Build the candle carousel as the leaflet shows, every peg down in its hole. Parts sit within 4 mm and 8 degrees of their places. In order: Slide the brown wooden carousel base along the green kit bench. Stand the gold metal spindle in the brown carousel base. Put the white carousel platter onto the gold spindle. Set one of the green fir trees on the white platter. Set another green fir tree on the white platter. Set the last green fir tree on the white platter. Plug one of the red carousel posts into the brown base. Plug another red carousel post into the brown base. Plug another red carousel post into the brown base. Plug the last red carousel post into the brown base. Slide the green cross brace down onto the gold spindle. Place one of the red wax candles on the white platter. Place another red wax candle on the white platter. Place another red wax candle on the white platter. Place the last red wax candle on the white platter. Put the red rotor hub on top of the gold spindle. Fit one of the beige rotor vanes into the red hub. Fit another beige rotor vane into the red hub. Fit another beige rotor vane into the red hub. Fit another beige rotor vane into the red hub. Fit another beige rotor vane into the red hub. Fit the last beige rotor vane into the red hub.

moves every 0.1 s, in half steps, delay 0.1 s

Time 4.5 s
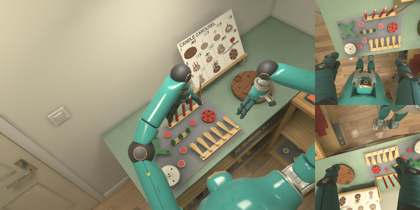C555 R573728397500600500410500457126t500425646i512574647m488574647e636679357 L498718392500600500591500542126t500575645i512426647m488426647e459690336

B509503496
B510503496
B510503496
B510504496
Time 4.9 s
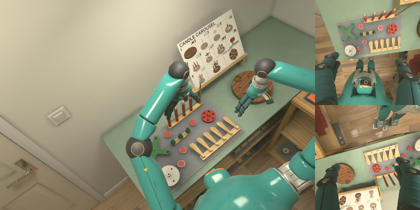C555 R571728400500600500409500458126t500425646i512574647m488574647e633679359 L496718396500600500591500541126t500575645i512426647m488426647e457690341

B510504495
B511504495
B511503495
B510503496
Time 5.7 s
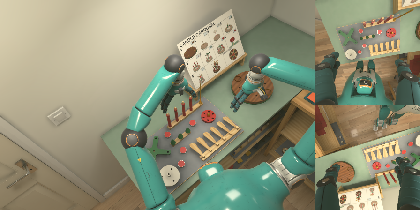C555 R567728406500600501408500460126t500425646i512574647m488574647e629679363 L492718403500600500592500539126t500575645i512426647m488426647e451690349

B508503496
B508503497
B508502497
L499500498 B507502497
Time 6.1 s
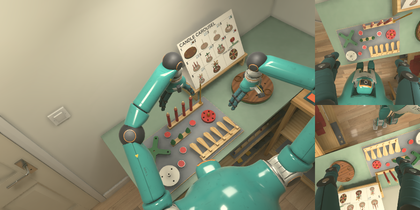C555 R566728408500600501408500461126t500425646i512574647m488574647e627679365 L491718407500600500593500538126t500575645i512426647m488426647e450690353

B506502497
B505502498
B504502498
B503501499
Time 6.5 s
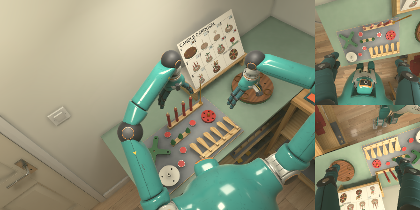C555 R565728410500600500408500462126t500425646i512574647m488574647e626679366 L490718409500600500593500537126t500575645i512426647m488426647e448690355

B502501499
hold
hold
hold
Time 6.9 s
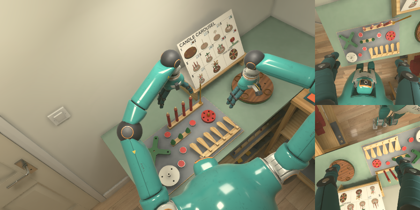C555 R565728410500600500407500462126t500425646i512574647m488574647e625679366 L490718409500600500593500537126t500575645i512426647m488426647e448690356

hold
hold
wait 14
R501500502
R506498505501502502500
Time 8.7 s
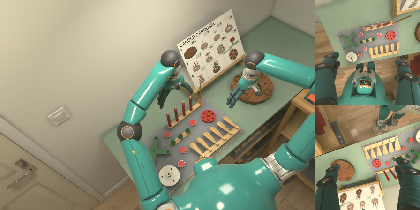C555 R565728410500600501407500462126t500425646i512574647m488574647e625679366 L490718409500600500593500537126t500575645i512426647m488426647e448690356

R513494508
R520492510502502503500e513504490
R525492513504504505500e515504486
R529490515505504506500e520508487
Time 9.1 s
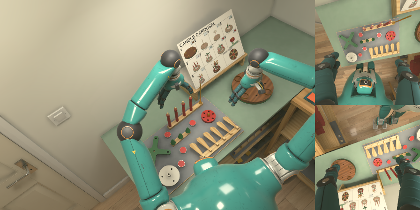C555 R569727412497600502407498464126t500425646i512574647m488574647e628680364 L490718409500600500593500537126t500575645i512426647m488426647e448690356

R533488517505504506500e524512489
R539490521505506506500e526514488
R545492523504506509500e529516488
R548492524504504509500e532520489
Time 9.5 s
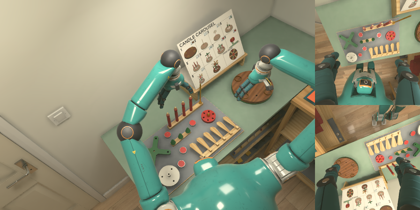C555 R577725417491599506406494468126t500425646i512574647m488574647e634683362 L490718409500600500593500537126t500575645i512426647m488426647e448690356

R550494523504504509500e532524489
R551502524504504509500e531528491
R552504526503504510500e534532495
R552506526501502512500e533534497
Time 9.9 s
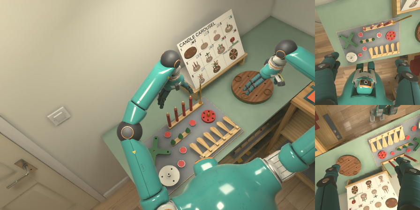C555 R588724422483598510405487470126t500425646i512574647m488574647e641689360 L490718409500600500593500537126t500575645i512426647m488426647e448690356

R549516525501500512500e530536503
R545522529501500512500e528540507
R540524530501498512500e523540510
R532530529500494510500e519542515
